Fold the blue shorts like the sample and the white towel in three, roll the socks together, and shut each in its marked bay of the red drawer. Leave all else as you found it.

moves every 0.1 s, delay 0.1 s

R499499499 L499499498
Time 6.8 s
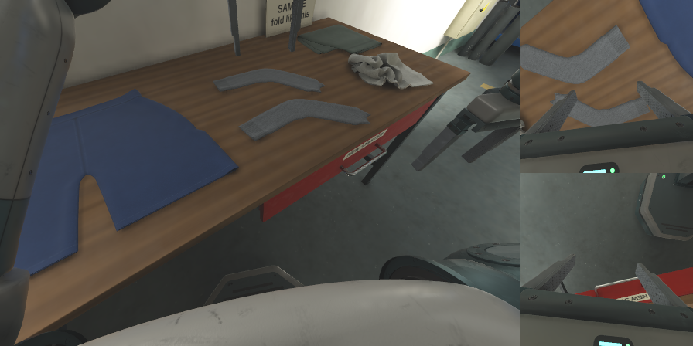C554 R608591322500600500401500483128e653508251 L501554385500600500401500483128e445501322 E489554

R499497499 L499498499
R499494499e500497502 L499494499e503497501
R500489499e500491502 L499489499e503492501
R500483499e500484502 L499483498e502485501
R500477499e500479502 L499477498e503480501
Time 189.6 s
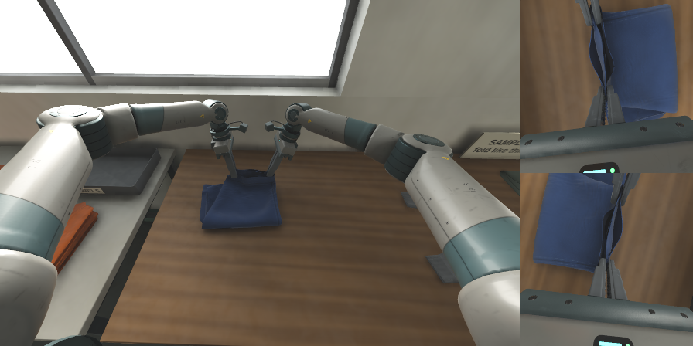C546 R508643385466593487493511599005e588573330 L473643384516598486500485401006e401558337 E502546

hold
hold
R501501502 L500501501
R500504504499500500500 L500504504499500500500
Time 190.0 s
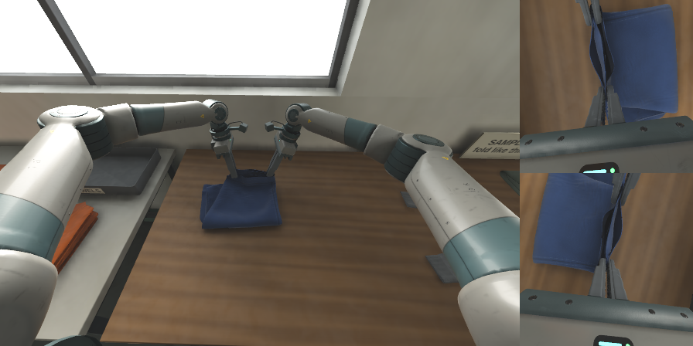C546 R508643386466593487493511599005e588573330 L473643385517598485500485401006e401558337 E502546

R500508508497499500500 L500507507497500500500
R500510510496499500500 L500510510495501500500
R500512512495499500500 L499512512495501500500
R500513513495499500500 L500513512494501501500
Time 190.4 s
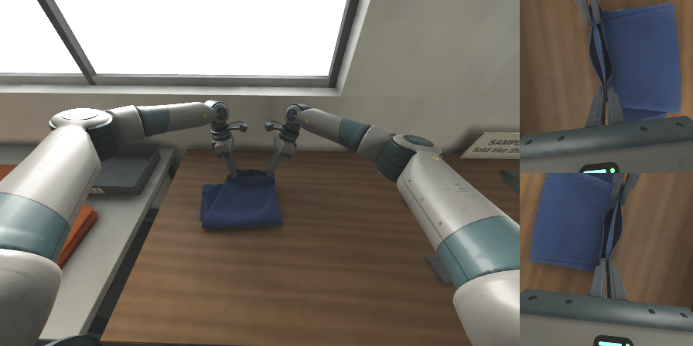C546 R508646389466592483492515599005e582575332 L473646388517597481499481402006e406561339 E502546

R499513512495498500500 L499513511494501501500
R499513511495498500500 L500513511494501501500
R500511508495498500500 L500511509494501500500
R500509505495498500500 L500509505495501500500
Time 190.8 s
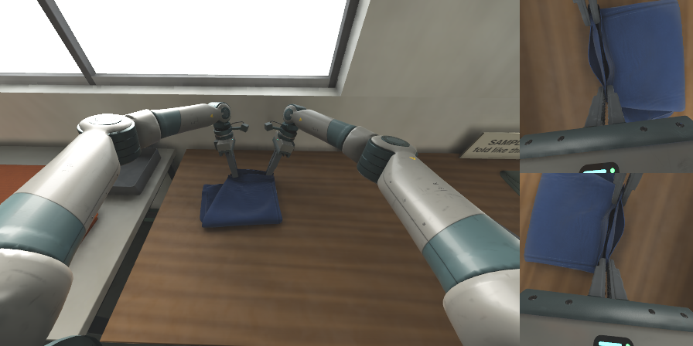C546 R508651393466591475489522597005e570576334 L473651392516595472498472404006e416566340 E502546

L499505502
L500502500499501501500
hold
R501499498
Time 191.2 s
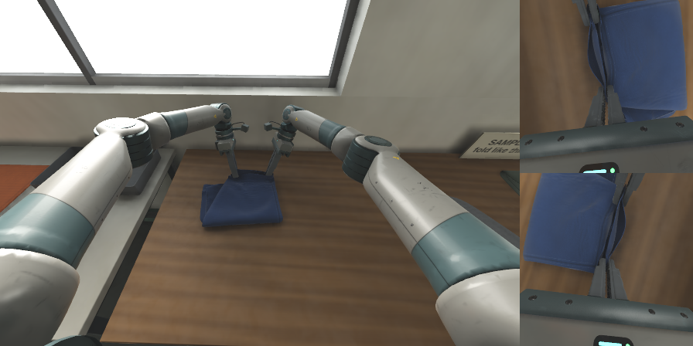C546 R508652394466590473489524596005e564577334 L473652393515594470498470405006e420568341 E502546

L500499499500500500500
hold
hold
hold
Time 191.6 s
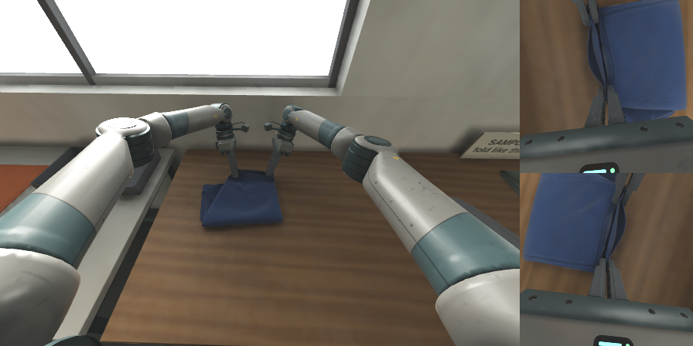C546 R508653394466590473489524596005e563577334 L473652393515594470498470405006e420568341 E502546

hold
hold
R501498497499500500500 L500499498
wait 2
L500498498
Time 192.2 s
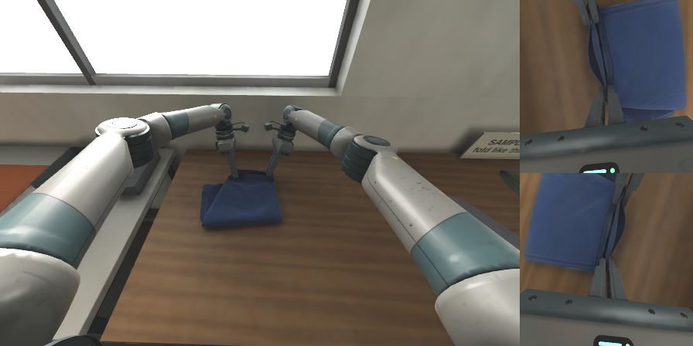C546 R508652394466590472489525596005e563577334 L473652393515594470498470405006e420568341 E502546

hold
hold
hold
R501499497500500500535 L500499498500500500534
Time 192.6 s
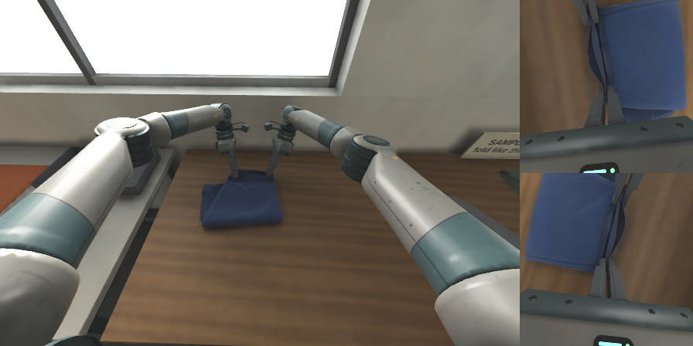C546 R508652394466590472489525596005e563577334 L473652392515594470498470405009e420568341 E502546

hold
hold
hold
hold
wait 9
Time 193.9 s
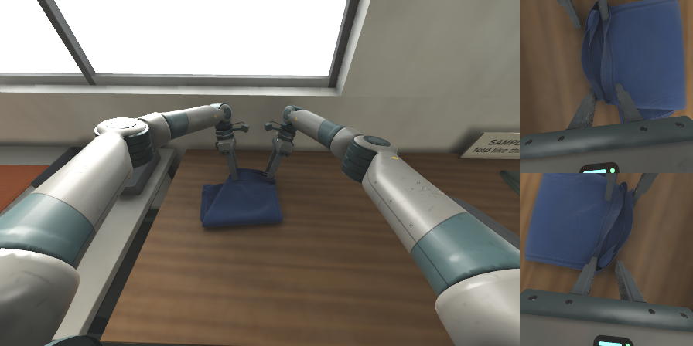C546 R508652394466590472489525596040e563577334 L473652392515594470498470405040e419568341 E502546

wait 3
R500494502502500500500 L501495503501500500500
R500488506504500500500 L501489508503499500500
R500477509506501500500 L501478511505499500500
R501469508508502500500 L500470509507499500500
R501464503510503500500 L500464503510498500500
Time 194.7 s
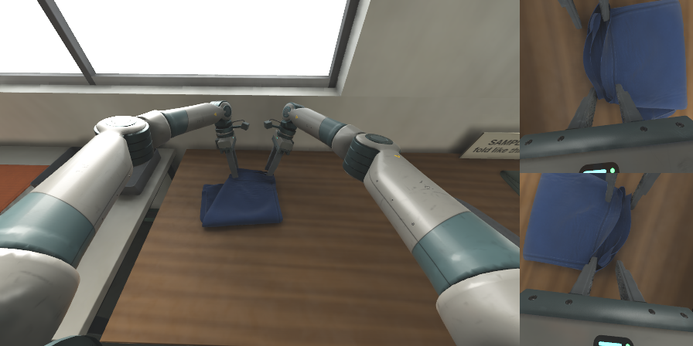C546 R507647396466591477489520597040e567574334 L473647395516595475498474403040e418564341 E502546

R501463496511504500500 L500463496512498500500e467471495
R500465487511504500500 L500464488513498499500e460471492
R500466480511504500500 L500467481512498499500e461473490
R500470475510504500500 L499471475510498499500e463478489
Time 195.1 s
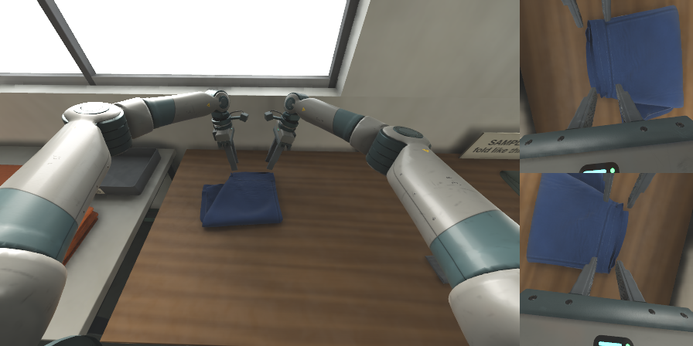C546 R507636394466594491494507600040e583568333 L473636393516598489501489401040e405554339 E502546

R500472474509503500500 L500472474508498499500
R499477476507502501500 L500477476507499499500
R499483480504502501500 L500482481505499500500
R500489488502501501500 L499490488
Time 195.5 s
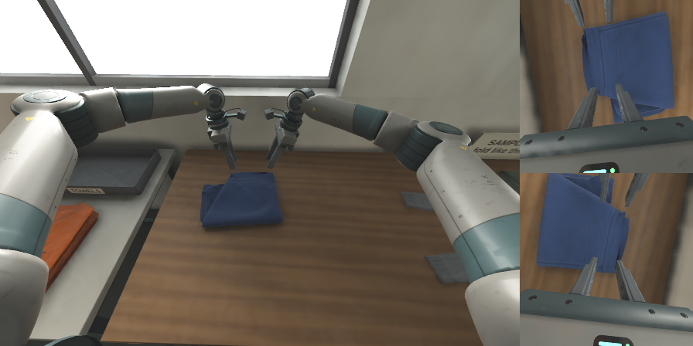C546 R507629388466594501497498600040e594565330 L473629387517598498502497400040e394548335 E502546

R500494494 L500495494
R501498498500500500500
hold
hold
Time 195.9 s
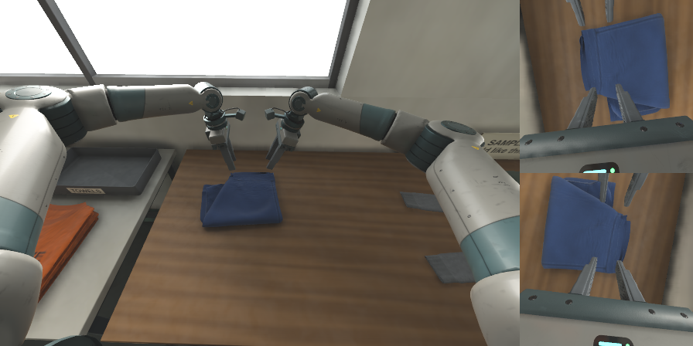C546 R507627386466594502498497600040e596564329 L472627385517599499503498400040e394547334 E502546

hold
R506497492500500499506 L499497493501500499506
R514495485 L498495488501501499500
R526492475500501498500 L496492479
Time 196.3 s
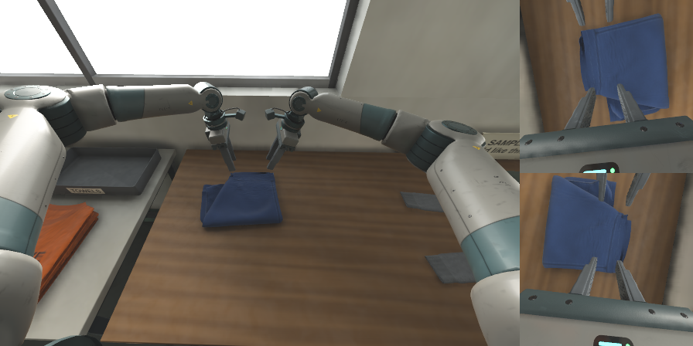C546 R510626383467594502498497600046e598564328 L472627382518598499502499400046e392547334 E502546

R535490467500501498500 L495489473500502500500
R541489461499502497500 L494488469500502499500
R543489459499502497500 L494488468
R543489459498502497500 L494488468500502499500
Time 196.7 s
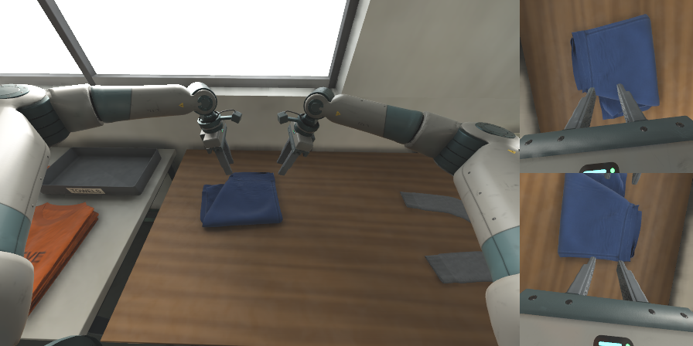C546 R521623373469595503500497600046e611561322 L470624375518598500500499400046e385545331 E502546

R542488460498501497500 L494488468e484493490
R542488460498501497500e539489473 L494488467500502499500e484491489
R543488459499501497500 L494488467
R543488459499501497500 L494488467500502499500
